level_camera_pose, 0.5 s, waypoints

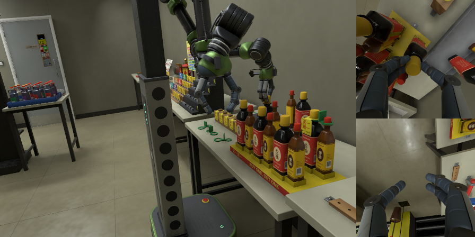R 96 177 657, 3 98 -21, 100 -1 9, 42, tips 0 -30 145, 12 29 147, -12 29 146. L 391 281 1137, -1 100 -4, 70 3 71, 20, tips 0 16 144, 12 -19 146, -12 -22 146. Base. Camera 536, -3 29 96, 99 10 0
R524544414503598479600499509042t500500500i500500500m500500500 L598570534499600496570503571020t500500500i500500500m500500500 B500500500

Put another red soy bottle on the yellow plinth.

Rt500501500 L598569534499600496570503571021t500502500i500499500m500499500
